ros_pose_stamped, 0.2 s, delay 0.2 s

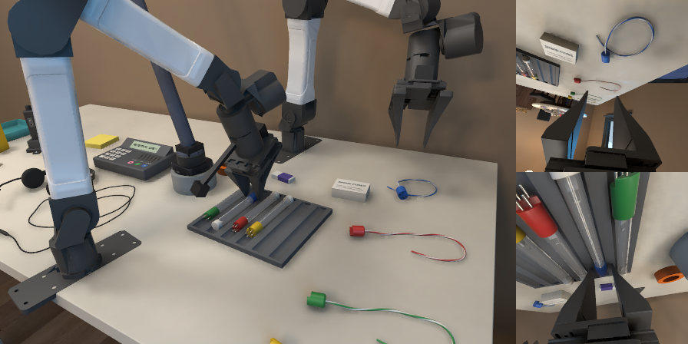R 163 17 24, -6 42 -90, -99 -11 1, 30. L 392 234 115, 21 -57 -79, 91 40 -4, 45. Camera 611 -447 387, -61 66 -44, 75 66 -6
right_pose: {position: {x: 0.1630, y: 0.0174, z: 0.0239}, orientation: {x: -0.727, y: 0.651, z: 0.167, w: 0.142}}
right_gripper: {position: 0.0303}
left_pose: {position: {x: 0.3922, y: 0.2336, z: 0.1147}, orientation: {x: 0.512, y: 0.797, z: -0.191, w: 0.257}}
left_gripper: {position: 0.0454}

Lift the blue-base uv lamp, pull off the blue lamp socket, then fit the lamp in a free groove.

right_pose: {position: {x: 0.1624, y: 0.0154, z: 0.0448}, orientation: {x: -0.727, y: 0.652, z: 0.166, w: 0.137}}
right_gripper: {position: 0.0408}
left_pose: {position: {x: 0.3921, y: 0.2336, z: 0.1147}, orientation: {x: 0.512, y: 0.797, z: -0.191, w: 0.257}}
